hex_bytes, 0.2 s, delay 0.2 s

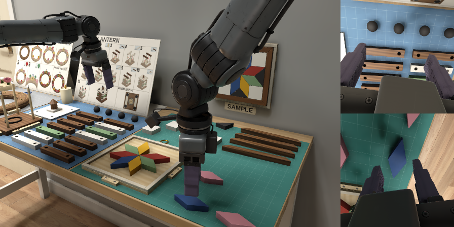R 46 356 534, 0 100 0, -16 0 -99, 48. L -264 280 1076, 10 99 13, 79 0 -62, 94. Base. Camera 1219, 0 35 94, 100 1 0

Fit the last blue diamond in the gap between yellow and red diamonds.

7F97FA8718008008007D3800800800800800800000800800800
